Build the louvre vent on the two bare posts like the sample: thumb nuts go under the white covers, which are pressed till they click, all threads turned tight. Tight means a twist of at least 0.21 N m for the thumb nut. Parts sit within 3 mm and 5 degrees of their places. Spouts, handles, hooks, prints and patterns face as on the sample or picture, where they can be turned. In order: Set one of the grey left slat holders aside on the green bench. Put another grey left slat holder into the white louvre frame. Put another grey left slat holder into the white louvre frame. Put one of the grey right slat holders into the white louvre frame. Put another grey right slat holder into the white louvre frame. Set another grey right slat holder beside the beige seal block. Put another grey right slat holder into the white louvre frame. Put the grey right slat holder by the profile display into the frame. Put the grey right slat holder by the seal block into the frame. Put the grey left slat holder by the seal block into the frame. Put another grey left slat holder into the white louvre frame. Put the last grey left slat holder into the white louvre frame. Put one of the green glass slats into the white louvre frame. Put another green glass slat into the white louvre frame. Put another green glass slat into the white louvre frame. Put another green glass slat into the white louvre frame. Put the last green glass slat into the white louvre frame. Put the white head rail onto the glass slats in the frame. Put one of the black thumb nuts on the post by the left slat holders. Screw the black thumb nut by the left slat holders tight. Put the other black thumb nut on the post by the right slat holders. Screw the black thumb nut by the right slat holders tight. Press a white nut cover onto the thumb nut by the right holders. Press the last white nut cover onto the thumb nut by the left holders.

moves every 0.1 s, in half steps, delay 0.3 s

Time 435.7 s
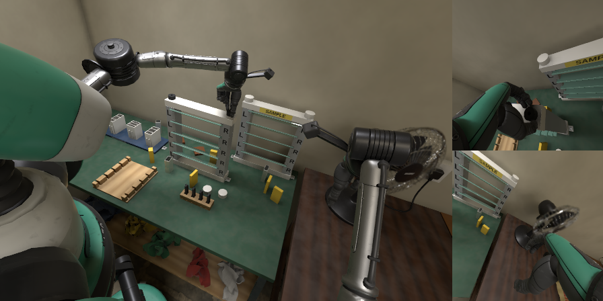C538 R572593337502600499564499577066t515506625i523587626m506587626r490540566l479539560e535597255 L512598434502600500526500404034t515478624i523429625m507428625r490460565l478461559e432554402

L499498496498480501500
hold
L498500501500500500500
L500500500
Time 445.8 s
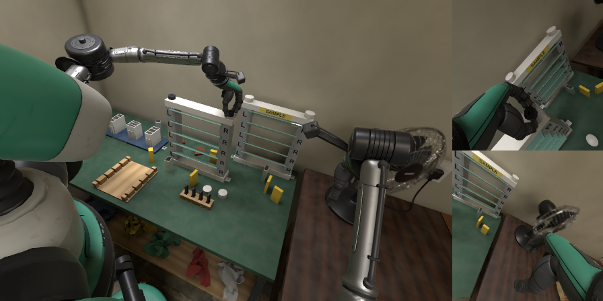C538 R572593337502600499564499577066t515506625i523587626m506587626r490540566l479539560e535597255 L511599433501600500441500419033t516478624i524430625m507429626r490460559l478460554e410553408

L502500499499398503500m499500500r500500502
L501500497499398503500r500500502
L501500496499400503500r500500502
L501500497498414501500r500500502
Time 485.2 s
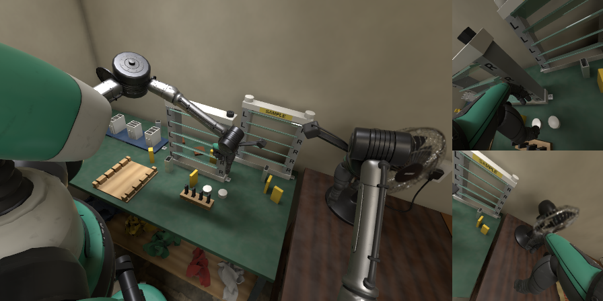C538 R572593337502600499564499577066t515506625i523587626m506587626r490540566l479539560e535597255 L511646407500600500513500401054t515487624i524419625m507419625r490459566l478461559e437561401

L498526501e504528501
hold
hold
hold
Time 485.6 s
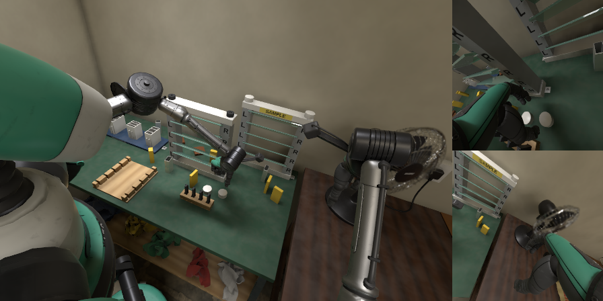C538 R572593337502600499564499577066t515506625i523587626m506587626r490540566l479539560e535597255 L511662407500600500527500404054t515487624i524419625m507419625r490459566l478461559e444573399

hold
hold
L502498499
hold
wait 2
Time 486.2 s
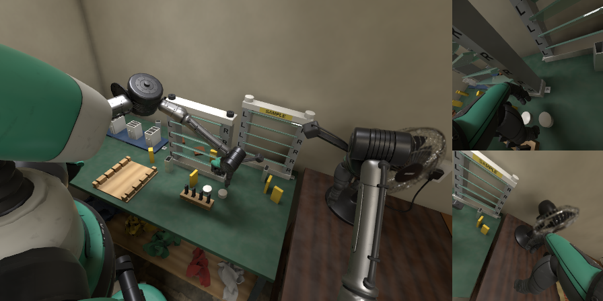C538 R572593337502600499564499577066t515506625i523587626m506587626r490540566l479539560e535597255 L511662407500600500527500404054t515487624i524419625m507419625r490459566l478461559e444574399

L499526498
L499552498502498499500
L499564498
L499560498
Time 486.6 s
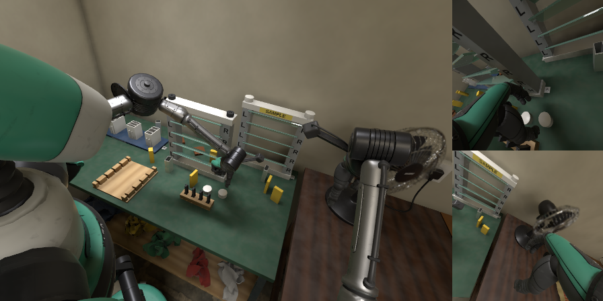C538 R572593337502600499564499577066t515506625i523587626m506587626r490540566l479539560e535598255 L512662407500600500527500404054t515487624i524419625m507419625r490459566l478461559e445574399

L499554498501500502500
L500546500
L498536501
L498528501e497528497
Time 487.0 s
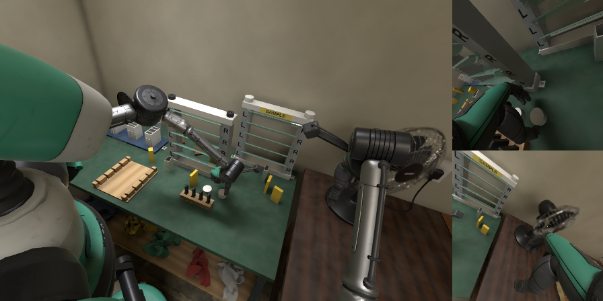C538 R572593337502600499564499577066t515506625i523587626m506587626r490540566l479539560e535598255 L511676406500600500528500404054t515487624i524419625m507419625r490459566l478461559e447581397

L500522500
L500518500
hold
hold
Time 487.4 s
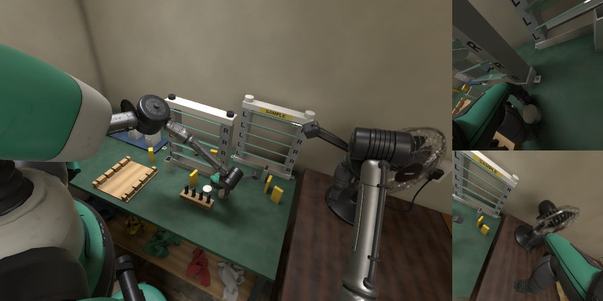C538 R572593337502600499564499577066t515506625i523587626m506587626r490540566l479539560e535597255 L511683406499600501528501404054t515487624i524419625m507419625r490459566l478461559e449588395

hold
L499494498t500496501i500503501m500502501
L501486497t500491500i500508500m500508500
L502486499t500488500i500512500m500512500
Lt501494499i500503499m500503499
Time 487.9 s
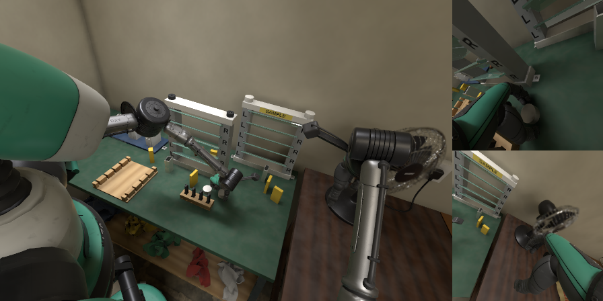C538 R572593337502600499564499577066t515506625i523587626m506587626r490540566l479539560e535597255 L511684406499600501528501404054t515488624i524419625m506419625r490459566l478461559e449590395

Lt502480495i499509498m500509497r500500497l501499498
Lt500496499i500503499m500503499r500501500l501500500
L500498500t501485497i499512498m499511498r500500498l500500499
L500494500t502472491i498519496m499517495r500500497l500500497
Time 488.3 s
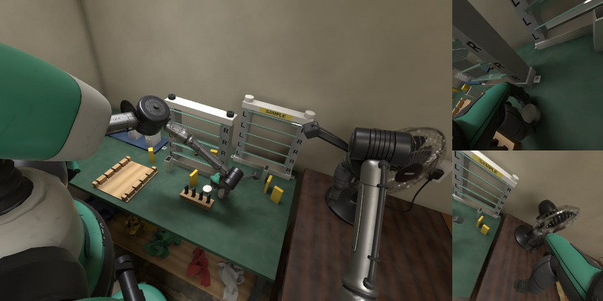C538 R572593337502600499564499577066t515506625i523587626m506587626r490540566l479539560e535597255 L511683406499600501528501404035t515478624i524428625m506428625r490459566l478461559e448589395

L498468501t503465487i498519495m499518494l501500497
L496440501t504463485i498519494m500518493r500500497l501499497
L496416499r500500497l501499498e481450519
L495406498500502500500t503465487i497518495m500517494l500500498e479442518
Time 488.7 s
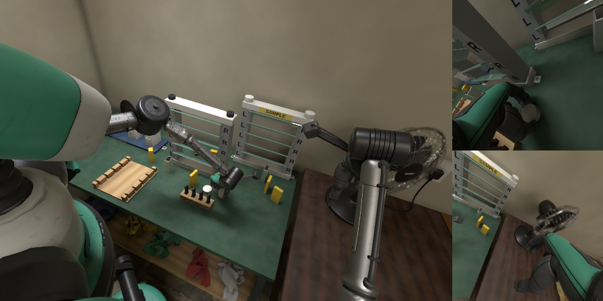C538 R572593337502600499564499577066t515506625i523587626m506587626r490540566l479539560e535597255 L512682406499600501528501404031t515477624i524431625m506430625r490459564l479461558e448588396

L491400499500506500500t503469489i497516496m499516495r499500497l500500498e473438518
L487396500500508500500t503472491i497514496m499514495l500500498
L483392500498512501500t502477493i498512497m500512496r500499497l500499498
L478390499498516501500t502481495i499510498m500510497r500499498
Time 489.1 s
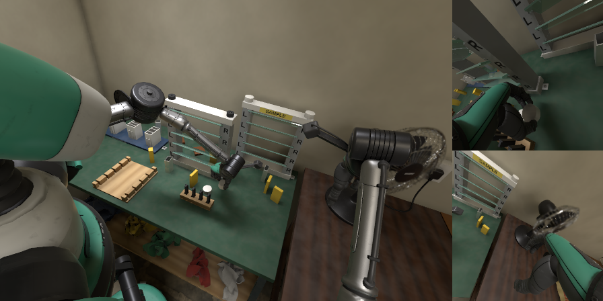C538 R572593337502600499564499577066t515506625i523587626m506587626r490540566l479539560e535597255 L511666406500600501527501404030t515476624i525431625m506430625r491460560l479460554e444579399

L475388501501516502500t501483496i499509498m500508497l500499499e447444517
L474390499501516502500t501484496r500499499e448444510
L476390498500518500500t501485497i498508498m500507498l500499499e448452508
L477388502500518500500t501481495i498509497m500509497r500498499e447458506
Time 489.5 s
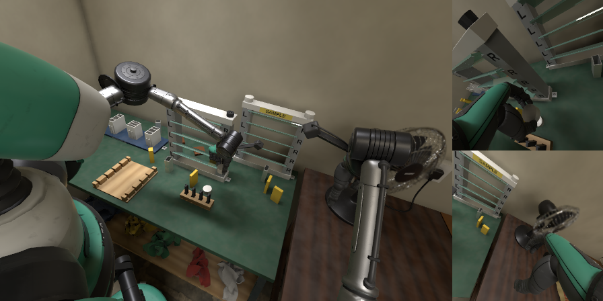C538 R572593337502600499564499577066t515506625i523587626m506587626r490540566l479539560e534597255 L508643406500600500519500402031t515476624i524431625m506430625r490459557l479459552e435567404

L476390511498518501500t502476494i498512497m500511497e446464504
L478392523498520501500t502474493m500512496e444468503
L484402544500522500500t502472491i499513496m500513495
L490414565500522500500t502474492i499514496
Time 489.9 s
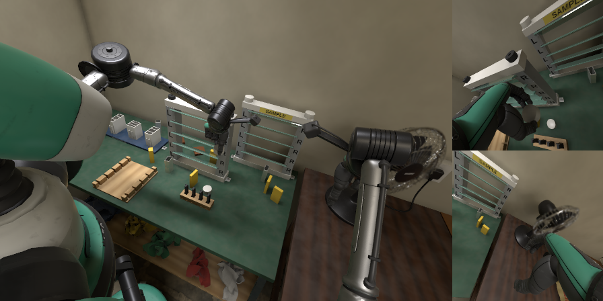C538 R572593337502600499564499577066t515506625i523587626m506587626r490540566l479539560e535597255 L502619406500600501506501400032t515477624i523431625m506430625r490458556l478458551e423556406

L495436587500522500500t502475493i498513497m500512496
L502454599500522500500t502476493i498512497
L506476593502518499500
L506490576502514499500t502478494i499511497m500510496e494504502
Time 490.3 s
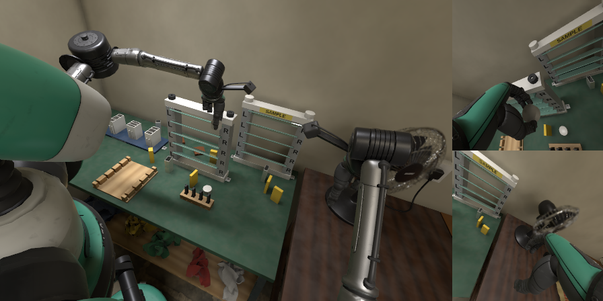C538 R572593337502600499564499577066t515506625i523587626m506587626r490540566l479539560e535597255 L499598415500600500491500400031t515476624i524431625m506430625r490457556l478458551e412551407

L505498543t502480495m500510497
L503500514t501481495i498510498m500509497
Li498509498
L499500498t501482495
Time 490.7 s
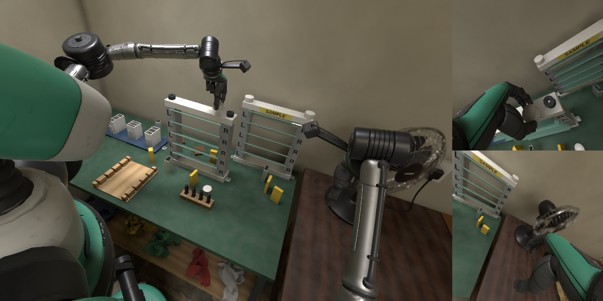C538 R572593337502600499564499577066t515506625i523587626m506587626r490540566l479539560e535597255 L499592434500600500477500403031t515477624i524431625m506430625r490457556l478458551e408553408

hold
Lt502481495
L512502498t502478494i499511497m500510496
L535504492501500504500t502476493i498512497m500511496
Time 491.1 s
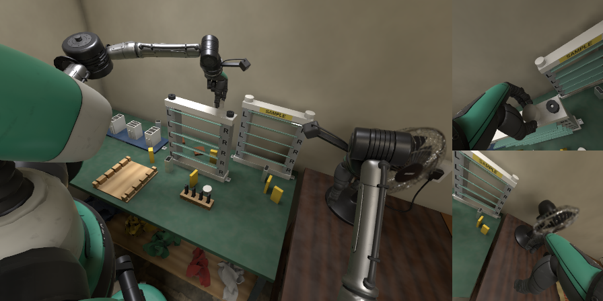C538 R572593337502600499564499577066t515506625i523587626m506587626r490540566l479539560e535597255 L500592436500600500477500403031t515477624i524431625m506430625r490457556l478458551e408553408

L552508485502500506500
L554510485502500506500i498512497
L541510490503500503500m500512496
L519510495503500501500
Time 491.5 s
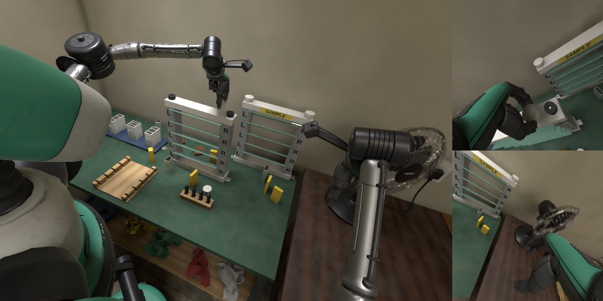C538 R571593337502600499564499577066t515506625i523587626m506587626r490540566l479539560e535598255 L503592436499600501477500403031t515477624i524431625m506430625r490457556l478458551e412552407

L502512499
L498514501
L498512501
hold
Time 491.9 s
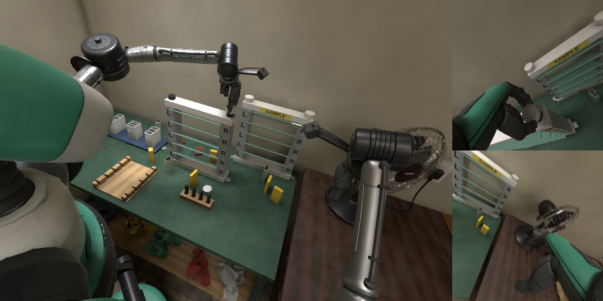C538 R572593337502600499564499577066t515506625i523587626m506587626r490540566l479539560e535598255 L511595434496600502477501403031t515477624i524431625m507430625r490457556l478458551e421552405

Lt502477494m499511496
hold
hold
Lt502478494i499511497
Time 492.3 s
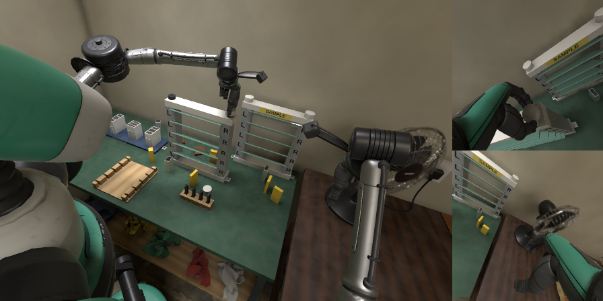C538 R572593337502600499564499577066t515506625i523587626m506587626r490540566l479539560e535598255 L511597434496600502477501403031t515477624i524431625m507430625r490457556l478458551e421553406

Lt502474492i498513497m500512496
L500502500t504464486i498518494m500517493
L500506500t504462485i497519494m500518493
L500510500t504461484i497521493m499520492
L498510501t504462485i497520494
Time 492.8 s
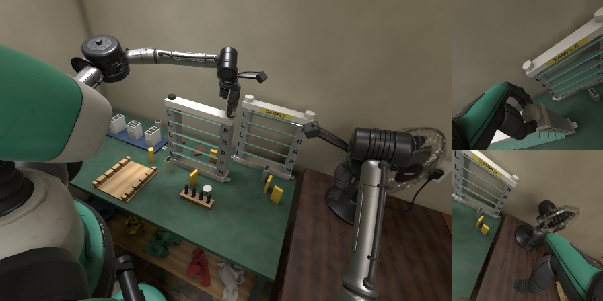C538 R572593337502600499564499577066t515506625i523587626m506587626r490540566l479539560e535598255 L511597434496600502477501403031t515477624i524431625m506431625r490457556l478458551e421553406

L499510503t504463486i497519494m499518493
L499512503t503466487i497518494m500517493
L499516503t503468489i498516495m500515494
L499520503t502470490i498515496m500514495
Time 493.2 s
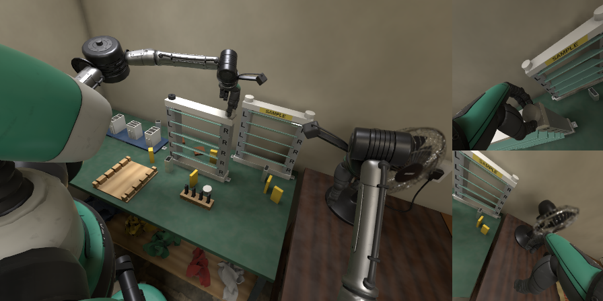C538 R572593337502600499564499577066t515506625i523587626m506587626r490540566l479539560e535598255 L511598433496600502477501403030t515476624i524432625m506431625r490457556l478458551e421554406

L499524503t502471490e502498499
L499528503t502472491i498514496
L499530503m500513495
L499532503t503468489i498516495m500515494
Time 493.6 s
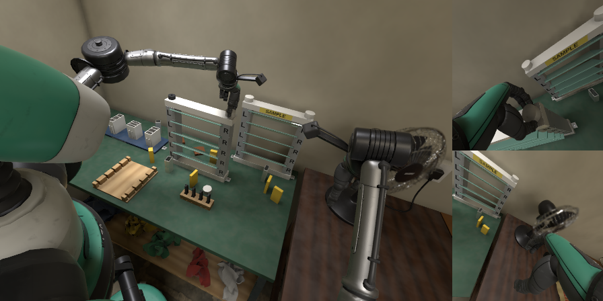C538 R572593337502600499564499577066t515506625i523587626m506587626r490540566l479539560e535597255 L511599433497600503477502403030t515477624i524432625m506431625r490457556l478458551e421554406

L499532503t504466488i498517495m500516494
Lt504464486i497518495m500518494
Lt504462485i497519494
hold
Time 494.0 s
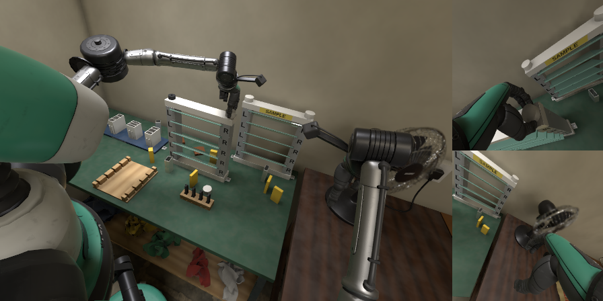C538 R571593336502600499564499577066t515506625i523587626m506587626r490540566l479539560e535597255 L511599433498600503477503403030t515477624i524432625m506431624r490457556l478458551e421553406

hold
L499522503
L499512503t504464487i497518495
L499504503
L499496503t504466488i497517495m499517494
L499496503t503468489i498516496m499515495
Lt503470490i498514496m499514495
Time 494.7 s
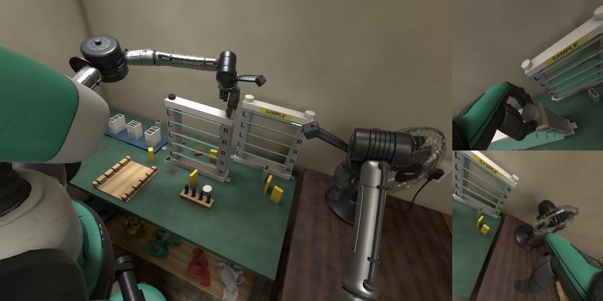C538 R572593336502600499564499577066t515506625i523587626m506587626r490540566l479539560e535598255 L511599433497600503477502403030t515476624i524432625m506431625r490457556l478458551e421553406

L498496501t502472491i498513496m500512495
Lt502474492i498512497m500511496
Lt501481495i498509498m500508497
Lt500493499i500503499m500503499
Lt500501500i500499500m500499500
Li500499500m500499500
Lt500501500i500498500m500498500
Lt500501500i500498500m500498500
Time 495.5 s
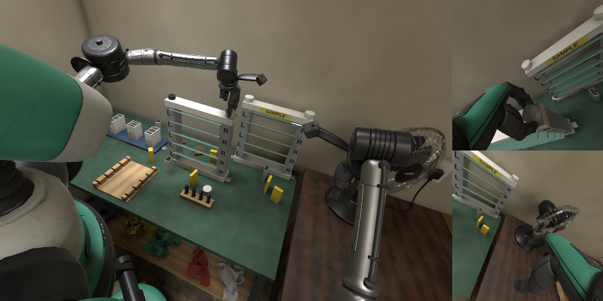C538 R572593337502600499564499577066t515506625i523587626m506587626r490540566l479539560e535597255 L511599434496600502477501403032t515479625i525432625m506431625r490457556l478458551e421553406

Lt500504500i500494500m500495500r500501501l500501501
Lt500509499i499490500m500489500r500501502
Lt500508500i499491500r500502506l501502505
Lt500504500r500501504l500501504
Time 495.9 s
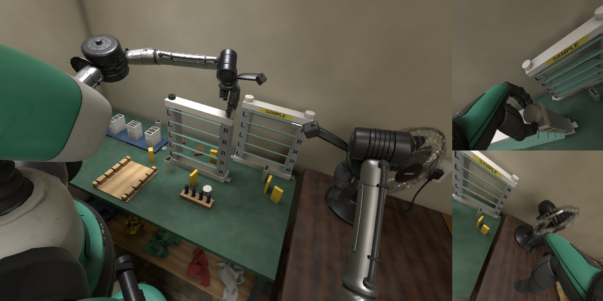C538 R572593337502600499564499577066t515506625i523587626m506587626r490540566l479539560e535597255 L511598434496600502477501403037t515481625i525429625m506429625r490457556l478458551e421553406

Lr500503504l501501506
Lt500499500i500499500r500502503
L499496498r500501503l501501503
L499468496l500500502
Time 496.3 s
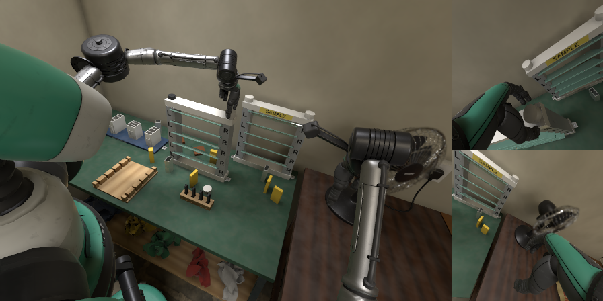C538 R572593337502600499564499577066t515506625i523587626m506587626r490540566l479539560e535597255 L511598434496600502477501403055t515489624i524419625m506419625r490459561l478460555e421553406

L494440489500504500500r500500502l500500501
L476444464500514500500r500500502
L455468435500522500500r500499501e441488508
L446498422499530498500r500499501e426500514
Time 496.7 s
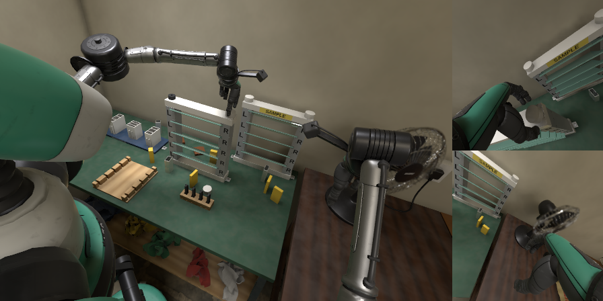C538 R572593337502600499564499577066t515506625i523587626m506587626r490540566l479539560e535597255 L511594433496600502476501403054t515488624i524419625m506418625r491461564l479461559e421552405

L446522420497534499500
L452546430498536501500
L463564443498538501500
L475582460497538499500
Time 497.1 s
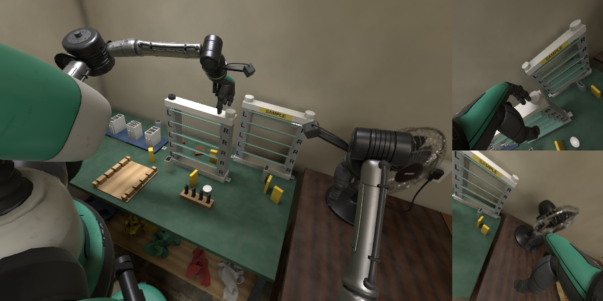C538 R572593337502600499564499577066t515506625i523587626m506587626r490540566l479539560e535597255 L502589420498600503459502409054t515488624i524419625m506418625r491460566l479461559e410550407

L483594476496536499500
L490604491497534499500e467544508
L496608499497532499500e474538505
L499608504497532499500e482538504
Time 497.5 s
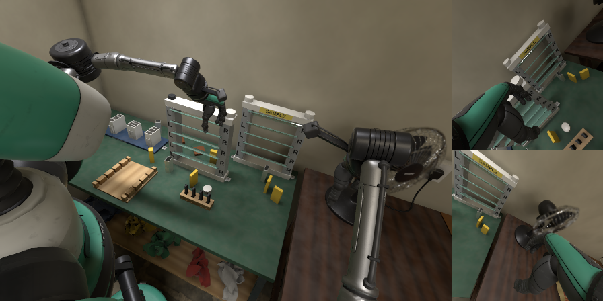C538 R572593337502600499564499577066t515506625i523587626m506587626r490540566l479539560e535597255 L495604409499600503436501423054t515488624i524419625m506418625r491460566l479461559e397558410

L500608506497530499500e487536505
L500608506499530498500e492532503
L500608506499530498500
L501608508499530498500
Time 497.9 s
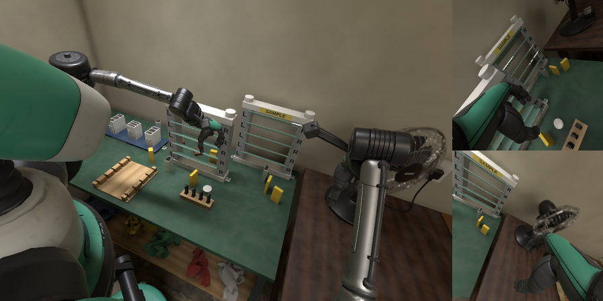C538 R572593337502600499564499577066t515506625i523587626m506587626r490540566l479539560e535597255 L495627409499600501419500441054t515488624i524419625m506418625r491460566l479461559e392567412

L501604508499530498500
L502590506499526498500
L502570506500518500500
L501540504500510500500
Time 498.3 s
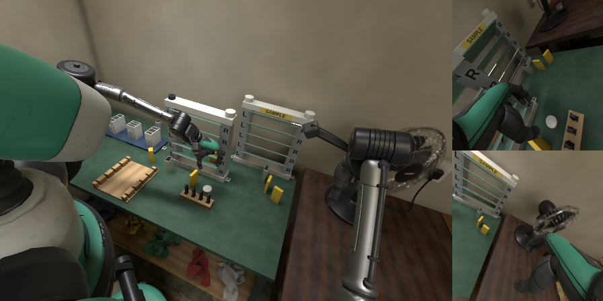C538 R572593337502600499564499577066t515506625i523587626m506587626r490540566l479539560e535597255 L495650410500600501408500461054t515488624i524419625m506418625r491460566l479461559e391573412

hold
hold
hold
L497526499
